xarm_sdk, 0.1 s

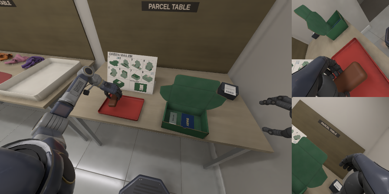R 381 -349 1150, 64 11 -76, 75 13 65, 75, tips 15 2 124, 21 92 125, 4 92 125, -12 92 122, -27 93 107. L 565 328 914, 17 2 -99, -8 100 0, 47, tips 15 -12 124, 21 -75 125, 4 -75 125, -12 -74 122, -27 -73 109. Base. Head 11 46. Camera 112 16 1450, 68 13 -72, 19 -98 0
right.set_servo_cartesian([381.2, -349.3, 1149.9, 139.6, 0.0, 99.6])
right.set_gripper_position(660)
right.move_thumb(14.8, 2.3, 124.3)
right.move_index(20.9, 92.0, 125.3)
right.move_middle(4.1, 91.8, 125.0)
right.move_ring(-12.4, 92.4, 122.1)
right.move_little(-27.2, 93.2, 107.5)
left.set_servo_cartesian([564.6, 327.8, 913.6, 179.8, 9.9, -175.4])
left.set_gripper_position(417)
left.move_thumb(14.9, -12.5, 124.3)
left.move_index(20.7, -74.6, 125.0)
left.move_middle(4.3, -74.6, 125.1)
left.move_ring(-12.3, -73.8, 121.8)
left.move_little(-27.2, -72.6, 109.4)
base.move(0.0, 0.0, 0.0)
head.move(10.8, 46.2)

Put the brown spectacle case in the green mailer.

right.set_servo_cartesian([381.4, -349.4, 1149.6, 139.6, -0.1, 99.6])
right.set_gripper_position(663)
right.move_thumb(15.0, 2.6, 124.3)
right.move_index(21.1, 91.6, 125.4)
right.move_middle(4.1, 91.5, 125.0)
right.move_ring(-12.4, 92.5, 122.1)
right.move_little(-27.5, 92.7, 107.8)
left.set_servo_cartesian([555.0, 268.4, 924.1, 179.8, 9.8, -167.6])
left.set_gripper_position(287)
left.move_thumb(13.6, -31.1, 121.9)
left.move_index(20.5, -66.3, 123.8)
left.move_middle(4.4, -70.4, 124.0)
left.move_ring(-12.2, -70.6, 121.3)
left.move_little(-27.3, -72.4, 109.4)
head.move(10.7, 46.2)
